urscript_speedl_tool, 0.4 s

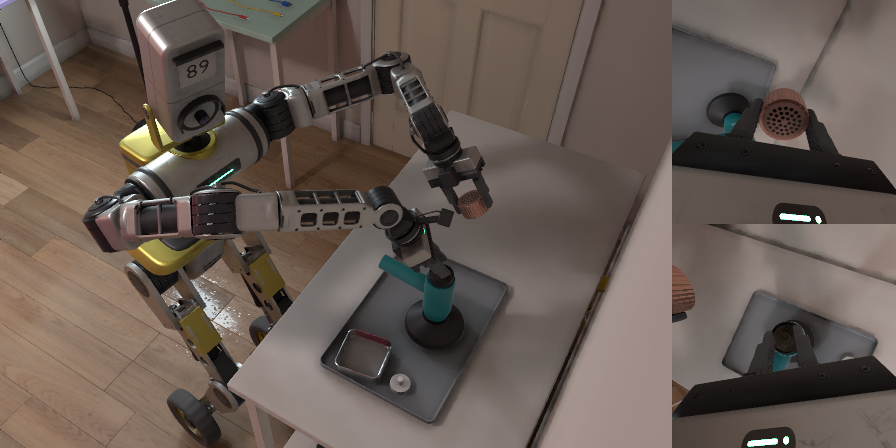R 179 994 823, 57 82 3, 6 0 -100, 27. L 259 967 963, 47 84 -27, 79 -54 -29, 57. Base. Camera 2007, -2 73 69, 100 3 0

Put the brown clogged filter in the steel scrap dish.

speedl(in_tool([-0.005, 0.000, 0.019, 0.00, 0.00, 0.00]), a=5) # right
rq_move(193) # right
speedl(in_tool([0.000, 0.000, 0.000, 0.00, 0.00, 0.00]), a=5) # left
rq_move(148) # left
set_base([0.000, 0.000, 0.000])
